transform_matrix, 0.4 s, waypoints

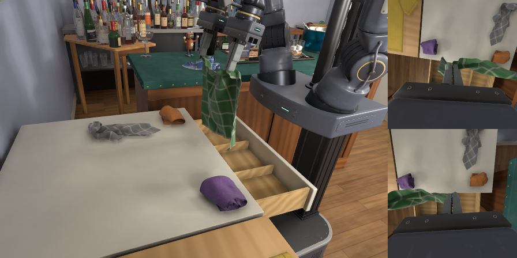R 456 -87 1116, 28 0 -96, 0 -100 0, 2. L 457 93 1116, 28 0 -96, 0 -100 0, 2. Base. Camera 837 680 1301, -37 -79 -49, -91 41 4
right matrix: 0.961 0.003 0.275 0.456 0.003 -1.000 0.000 -0.087 0.275 0.001 -0.961 1.116; gripper: 0.002
left matrix: 0.961 0.000 0.276 0.457 0.000 -1.000 -0.001 0.093 0.276 0.001 -0.961 1.116; gripper: 0.002
base: 0.000 0.000 0.000

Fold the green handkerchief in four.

right matrix: 0.959 0.003 0.282 0.466 0.004 -1.000 -0.002 -0.086 0.282 0.003 -0.959 1.076; gripper: 0.003
left matrix: 0.958 0.000 0.286 0.466 0.000 -1.000 -0.001 0.096 0.286 0.001 -0.958 1.076; gripper: 0.000
